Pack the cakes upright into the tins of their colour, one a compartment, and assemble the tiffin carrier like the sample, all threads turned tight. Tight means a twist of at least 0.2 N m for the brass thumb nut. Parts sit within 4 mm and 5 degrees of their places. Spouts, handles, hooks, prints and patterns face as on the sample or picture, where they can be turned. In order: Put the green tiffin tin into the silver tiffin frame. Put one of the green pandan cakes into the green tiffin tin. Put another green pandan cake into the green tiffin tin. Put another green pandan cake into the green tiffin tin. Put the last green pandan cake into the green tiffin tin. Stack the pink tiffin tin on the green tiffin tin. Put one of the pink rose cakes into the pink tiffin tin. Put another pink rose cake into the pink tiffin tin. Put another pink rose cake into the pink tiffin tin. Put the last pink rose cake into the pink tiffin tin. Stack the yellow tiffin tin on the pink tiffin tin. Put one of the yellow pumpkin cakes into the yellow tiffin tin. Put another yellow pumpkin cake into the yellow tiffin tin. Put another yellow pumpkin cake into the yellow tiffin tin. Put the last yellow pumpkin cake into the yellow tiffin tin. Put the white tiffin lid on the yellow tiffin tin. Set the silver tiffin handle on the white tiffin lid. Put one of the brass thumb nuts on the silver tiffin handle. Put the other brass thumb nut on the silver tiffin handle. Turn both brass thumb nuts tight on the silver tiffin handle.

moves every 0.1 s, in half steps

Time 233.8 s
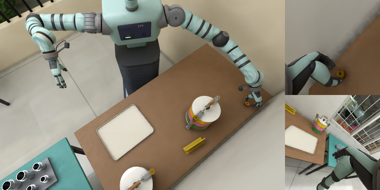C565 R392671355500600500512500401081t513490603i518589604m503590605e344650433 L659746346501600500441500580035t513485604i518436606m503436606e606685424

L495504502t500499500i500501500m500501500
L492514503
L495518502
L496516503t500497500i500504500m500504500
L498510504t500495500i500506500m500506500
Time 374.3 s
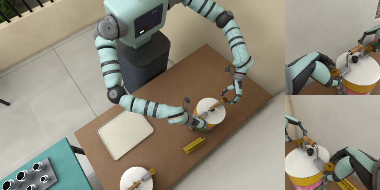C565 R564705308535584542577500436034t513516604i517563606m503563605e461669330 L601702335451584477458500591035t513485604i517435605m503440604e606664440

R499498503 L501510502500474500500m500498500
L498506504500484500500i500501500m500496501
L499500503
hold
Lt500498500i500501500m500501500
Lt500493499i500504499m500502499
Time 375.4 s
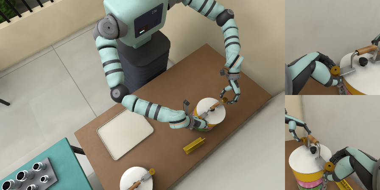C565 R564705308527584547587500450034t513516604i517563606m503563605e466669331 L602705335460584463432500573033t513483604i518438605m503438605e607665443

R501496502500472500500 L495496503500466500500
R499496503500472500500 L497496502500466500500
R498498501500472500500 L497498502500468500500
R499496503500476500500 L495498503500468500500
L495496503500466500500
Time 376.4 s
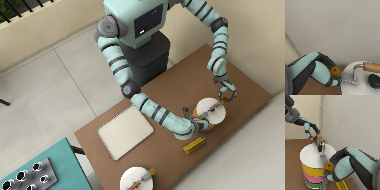C565 R564705308513584553597500477034t513516604i517563606m503563605e478665334 L601704335487584447403500524033t513484604i518438605m503438605e601672437

hold
hold
hold
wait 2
R495496503
R493494504 L498498501
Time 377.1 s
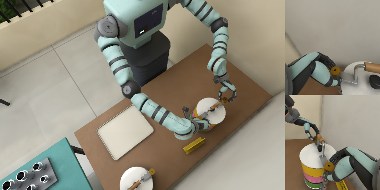C565 R564705308513584553597500477034t513516604i517563606m503563605e478665334 L602704335487584447403500523033t513484604i518438605m503438605e601672437

R492494505
L498498501
hold
hold
Rt500503500i500495500m500497500 Lt500497500i500503500m500504500
R496496505t500509500i500489500m500491500 Lt500491500i500509500m500509500
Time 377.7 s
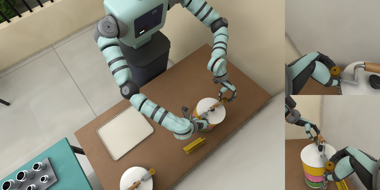C565 R563704308513584553597500476032t513517604i517562606m503562605e477666333 L602705335487584447403500523032t513483604i518438605m503439605e601672437

Rt500511500i500488500m500488500 L498496501t500489500i500512500m500511500
Rt500509500i500496499m500495500 Lt500497500i500502500m500501500
Rt501504499i500492498 Lt501486496i500507497m500502498
Rt502519493i499484494m500494497 Lt503473489i499515493m501507496
Rt504531486i499475490m501489495 Lt504466484i499521491m501510495
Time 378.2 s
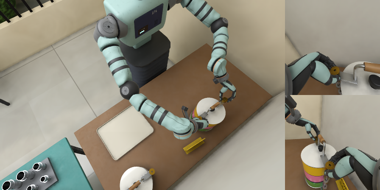C565 R563704308513584553597500476020t513523605i518556606m503556606e476666333 L601705335487584447403500524020t512477604i518445605m503445605e601672437

R497498502498504501500t504534483i499473488m501487494 L501498502500504500500
R497498502498514501500 L503498501500516500500t504466484i499523491m500513495
R494496502500526500500 L503496501499530498500
R493496500500532500500t503532484 L503496501499536498500
R493496500500530500500 L503496501500536500500i499521491m501510496
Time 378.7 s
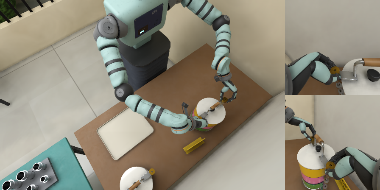C565 R563704309521584550592500461017t512525604i517554606m504556605e468669332 L602705335477584450409500542017t515477604i517446605m503447604e604670440

R494496499502518499500 L501494502500522500500
hold
L499496503500502500500
Lt499465483m501508498
R494496499500504500500 L499496503500504500500
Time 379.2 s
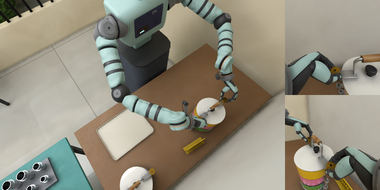C565 R563704309525584549589500454017t511525604i517554606m504556605e466669331 L602705335473584453414500550017t517477604i514446604m503448603e605669441

R494498499498514501500 L499496503501516502500t498465482i503521491
R494498499498522501500t507531484m500486494e480494494 L502496503501524502500
R494496499500516500500 L501496502500518500500
L501494502t498466483i492517493m501510496
Lt500467483i491513494m501513495
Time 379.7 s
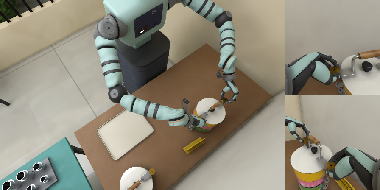C565 R563704309530584545583500445017t512525603i517554606m503556605e462669330 L601705334467584457421500561015t513475604i524450604m503444605e606667442

hold
R495496496500504500500 Lt504470485i497513494m501518493
R496496498500512500500
R494496499500518500500
R493496497500514500500
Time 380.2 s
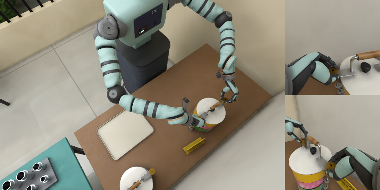C565 R563704309533584544580500439017t511526603i518554606m503557605e460669330 L601704334467584457421501561014t511474603i521452604m502442606e606667442

hold
R495496496498502501500 Lt505469485i496513494
Lt506467483i496517492m502518494
R495496496500504500500
R495496496500512500500
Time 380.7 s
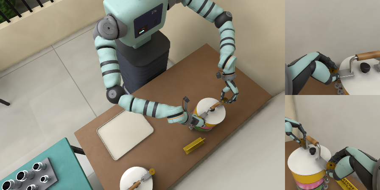C565 R563704309534584543578500438017t511526603i518554606m503557605e460669330 L600704334467584457421501562013t512472603i519452604m502442606e606667442

R493496497498520501500t508531485
R493496497498516501500
R494496494
R494496494 Lt504470484
Lt504471486i499514493m501518493
Rt507524490i499481492m500488495 Lt503478490i500511495m500513495
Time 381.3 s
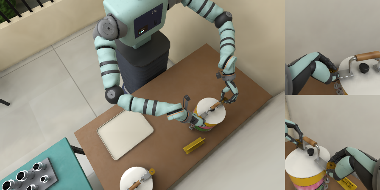C565 R563704309538584540573499432017t510526603i518554606m503557605e459669329 L600704333467584457421501562010t513471603i516455603m504443606e606667442

Rt503508498i499493498m500496499 L509500511t501492498i500503499m500504499
Rt500499500i499500500m500501500 L505498508t499501500i501499500m500498500
Rt500499500i499501500 L503494505t499501500i500497500m500498500
Rt500498500i499501500m500501500 L501490502t499502500i500497500m500498500
Rt500498500i499500500m500502500 L499488503t499502500i500496501m500498500
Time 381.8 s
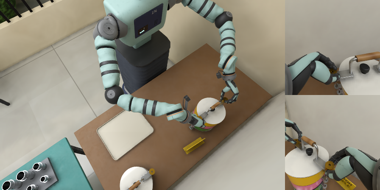C565 R563704308538584539572500431023t511523604i518558606m503559606e458668329 L600703334467584457421500561016t513475604i517452603m504440607e606666441

Rt500494500i499504499m500505500 L500486504500498500500t499506499i500492501m500495499
Rt501492500i500506498 L503490508500484500500t499510500i500488501m500494499e501496497
Rt502495501i500505499m500501500 L504496510500470500500i500489501m500497499
Ri500502500 L502502506500466500500t500505501m500501499
R499496503 L498508504500466500500i500496501
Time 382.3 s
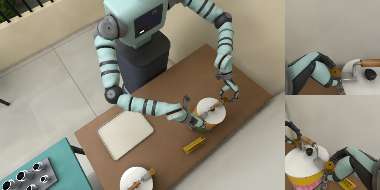C565 R563704308538584539572500431034t512516604i518563605m503562606e458668329 L602703335477584451410500543034t512484604i517439605m504436605e605667441

R499498503i500499500 L497510502500474500500
L497508502500482500500
hold
hold
hold
R499496503t500503500i500498500m500496499 L500496504t500497500i500503500m500503500
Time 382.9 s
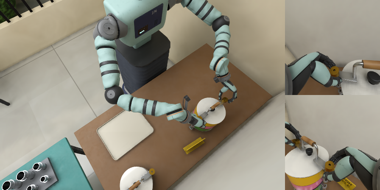C565 R563704309538584539572500431034t512516605i518563605m503562606e458668329 L601705335482584449405500532034t512484604i517437605m504437605e603670438

R502496503t500509500i500492500m500490499 Lt500492500i500509500m500508500
Rt500512500i500488500m500489500 L500498504t500488500i500512500m500512500
Rt500505500m500495500 Lt500496499i500503499m500501499
Rt501505499i500497499m500498499 Lt501487496i500508497m500502498
Rt502520493i499489496m501494497 Lt503474489i499516493m500506496
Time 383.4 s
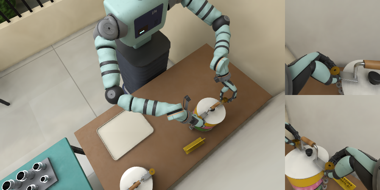C565 R563704308538584539572500431021t512522605i518555606m503555606e458668329 L602705335482584449405500532021t513477604i518443605m504443605e603670439

Rt504533485i499481492m501489495 Lt504468485i499522491m500510496
R498496504500502500500t503528488i499483493m501490496 L499496503499502498500
R498496504500512500500t502524490i499484494m500491496 L501496502499514498500t505468485i499524490m500512496
R498496504500522500500 L502496503500526500500
R498496504500526500500 L502496503498532501500
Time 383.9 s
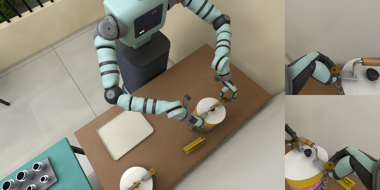C565 R563704309541584536566500425018t512524604i518555605m503555605e457669329 L602705335477584451409500542018t513475604i517445605m503445604e604669440

R498496504500524500500 L502496503498532501500t503468484
R498496501500516500500 L501496502500520500500
R498496501t506525490i499483493 L499494503
Rt507528488i498481492m501490496 Lt500467484m502508498
Rt508531485i498479491m501488495
